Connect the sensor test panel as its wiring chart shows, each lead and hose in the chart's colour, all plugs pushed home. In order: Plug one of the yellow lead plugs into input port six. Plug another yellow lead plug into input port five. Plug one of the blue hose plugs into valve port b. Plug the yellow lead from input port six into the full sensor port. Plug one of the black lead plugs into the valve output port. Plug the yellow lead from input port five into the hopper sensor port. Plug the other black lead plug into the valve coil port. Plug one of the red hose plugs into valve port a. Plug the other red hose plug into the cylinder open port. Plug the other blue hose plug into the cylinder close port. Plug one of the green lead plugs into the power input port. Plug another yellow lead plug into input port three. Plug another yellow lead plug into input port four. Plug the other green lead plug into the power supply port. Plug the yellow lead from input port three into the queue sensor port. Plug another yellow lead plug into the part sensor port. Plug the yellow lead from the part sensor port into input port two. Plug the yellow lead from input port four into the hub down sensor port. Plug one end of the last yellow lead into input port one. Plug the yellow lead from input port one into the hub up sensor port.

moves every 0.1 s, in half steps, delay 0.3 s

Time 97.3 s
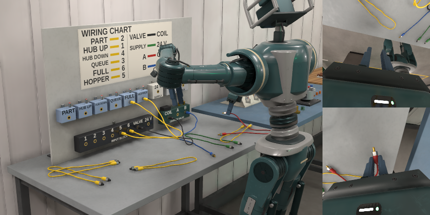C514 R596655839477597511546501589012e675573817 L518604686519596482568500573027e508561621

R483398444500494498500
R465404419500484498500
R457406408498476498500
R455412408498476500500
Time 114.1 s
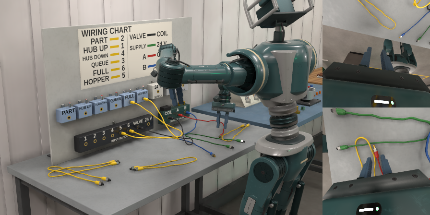C514 R577661784490596475407500537017e653592816 L517605686519597482568500573027e508561621

R503534510
R500532500500500500500
R500524500
R500516500
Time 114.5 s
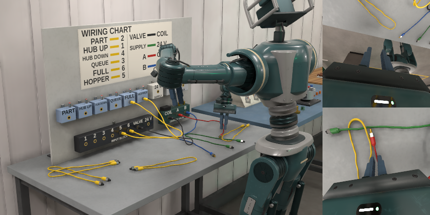C514 R580667791490596473406500534009e655593816 L518604686519597482568500573027e508561621

R500510500
hold
hold
R500502500500500500527
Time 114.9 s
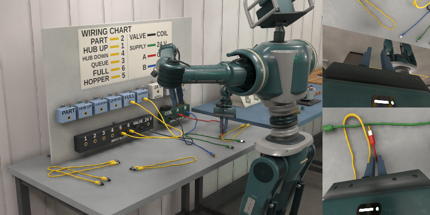C514 R580670791490596473406500534009e655595815 L518604686519597483568500573027e508561621

R500498500500500500517
R497498490
R495498477
R491498471e486498500
R489498471
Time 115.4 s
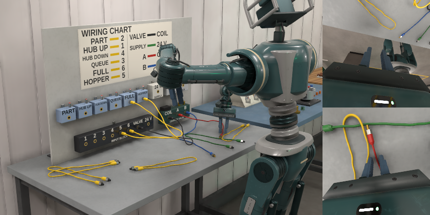C514 R579670791490596473406500534026e655595815 L517605686519597482568500573027e508561621

R487498472
R491500471
R491500471
R491500473
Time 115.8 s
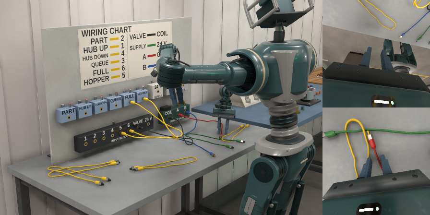C514 R577669786490596473406500534026e652595815 L517604686519597482568500573027e508561621

R494500483
hold
hold
hold
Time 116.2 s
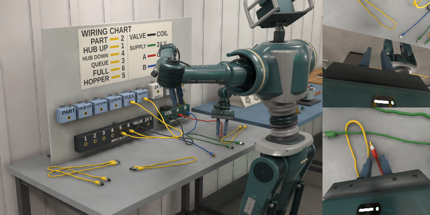C514 R575669780490596473406500534026e649596814 L517604686519597482568500573027e508561621

R500500500
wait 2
R498502496500492500500
R497504490502484500500
R497504488504482498500
R497504488504484498500
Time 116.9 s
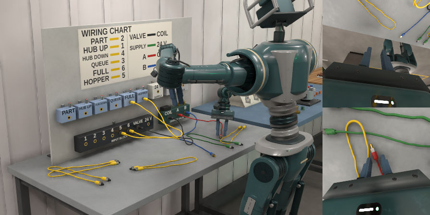C514 R575669780490596473406500533026e649597814 L518604686519597482568500573027e508561621

R499504492502490498500
R500504496502496500500
hold
R500504498500500500474
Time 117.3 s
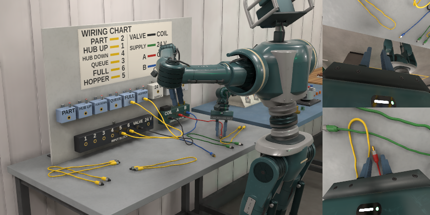C514 R575670777495596474402500521026e645597814 L518604686519597482568500573027e508561621

hold
hold
hold
hold
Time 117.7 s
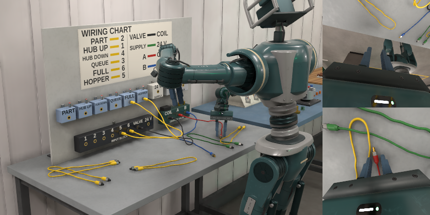C514 R575670777495597475402500520020e645597814 L518604686519597482568500573027e508561621

hold
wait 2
R500474502
R499440506500496502500
R504404521500480500500
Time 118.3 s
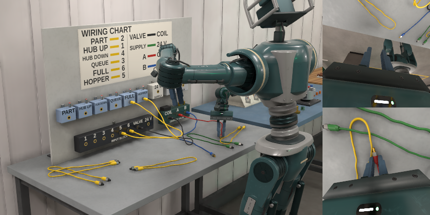C514 R575670777495597475402501520012e645597814 L518604686519597482568500573027e508561621

R508384535500462500500
R510376550500444500500
R511380556500432498500
R512394554500420498500
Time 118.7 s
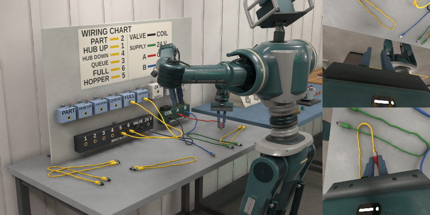C514 R576652781498597474400499507012e647589817 L518604686519597482568500573027e508561621

R511410546500412500500
R508426537500410500500
R506436533500410498500e472458501
R505446529500410498500e472454499
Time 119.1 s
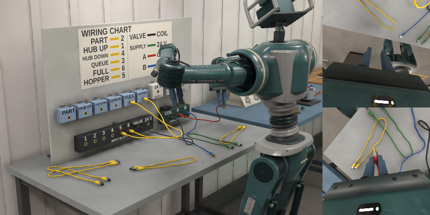C514 R578629791512597477412499453012e645578819 L517604686519597482568500573027e508561621

R503450527500410500500e478438497 Le500498498
R503454525500410500500e484428496
R501458524502410500500e491430495
R495462524500410500500e487434490
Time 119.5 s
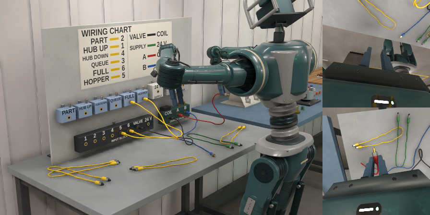C514 R579617797524597489459500409012e639568819 L517604686519597482568500573027e508561621

R489468525500410500500e489452491
R483472524500410500500
R477476521500410500500
R469482520500410500500
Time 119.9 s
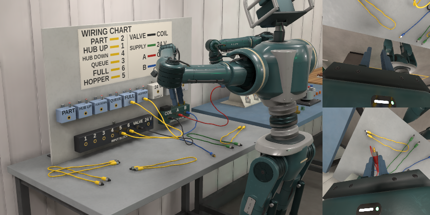C514 R579609802525597506523500403012e637555817 L518605686519597482568500573027e508561621

R463488522500410500500
R457494521498410500500
R451498520498410500500
R443506519500410502500
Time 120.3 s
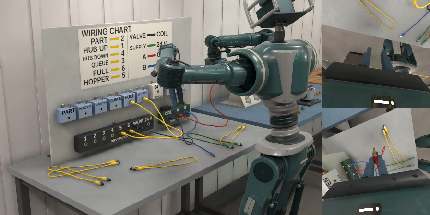C514 R572605808515597522583500444012e635553817 L517604686519597482568500573027e508561621

R439510519500410502500e486500496
R437512519500412500500e486502496
R438512517500416500500e486516498
R439516519500422502500e486530500
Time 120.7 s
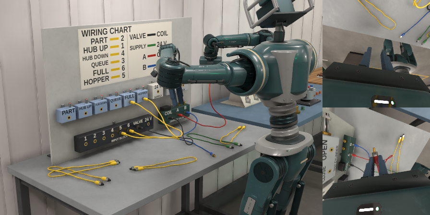C514 R561606811501597525600500497012e633554816 L518604686519597482568500573027e508561621

R439520521500428502500
R440524527502438500500
R442530531502450500500
R452532532500466500500
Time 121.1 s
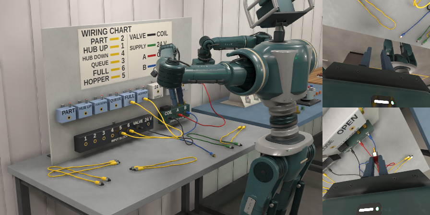C514 R548609816487597522586500552012e629558816 L518604686519597482568500573027e508561621

R462528530500480500500
R480516520
hold
R500500500
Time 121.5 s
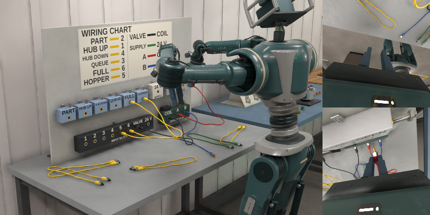C514 R538615823482597517569500573012e622562813 L517605686519597482568500573027e508561621

R500500500500498500500
R500500500
hold
hold
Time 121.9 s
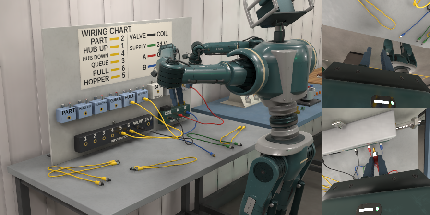C514 R537616823481597518568500574012e622563813 L518604686519597482568500573027e508561621

R497500510500502500500
R494498517
R492500515500502500500
R493500509
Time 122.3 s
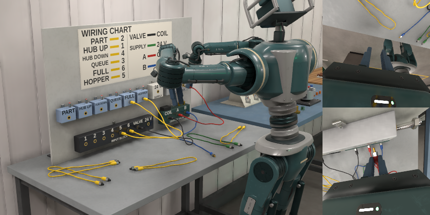C514 R537616824481597518568500574012e621563813 L518604686519597482568500573027e508561621

R491500507
R491498507
R491500509
hold
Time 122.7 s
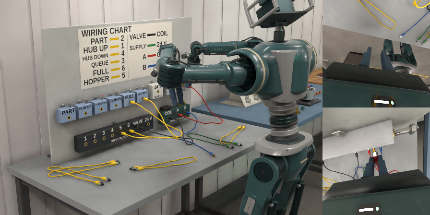C514 R536616826482597517568500573012e620563812 L518604686519597483568500573027e508561621

R491500509
hold
hold
R487500510
R486500512
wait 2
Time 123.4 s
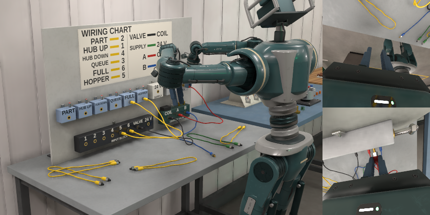C514 R536616826483597517568500573012e619563812 L518604686519597483568500573027e508561621

R493500505
R500500498
R502498496
R502496498
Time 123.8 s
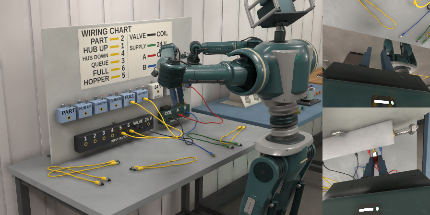C514 R536616826483597517568500573012e619563812 L518604686519597483568500573027e508561621

R498496502
R491498507
hold
hold
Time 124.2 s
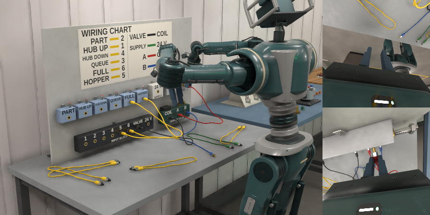C514 R536615826481597518568500573012e620563813 L518604686519597482568500573027e508561621

hold
R491502509
R486502514
R484502516
R484502516
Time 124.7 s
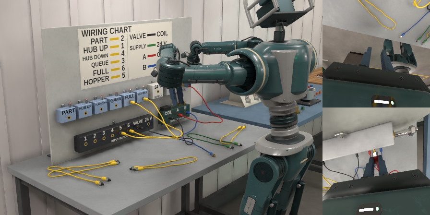C514 R535615827482597518568500573012e619563812 L518604686519597482568500573027e508561621

hold
hold
R498502502
R504502498
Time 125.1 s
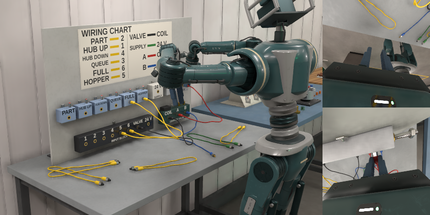C514 R534615828482597517568500573012e617563811 L518604686519597483568500573027e508561621

R504502497
hold
hold
R504502497498500500511
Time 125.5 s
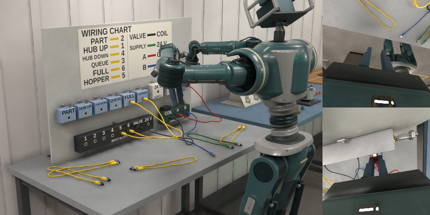C514 R534615828481596518568500573012e618563812 L517605686519597482568500573027e508561621

hold
hold
hold
L498500498
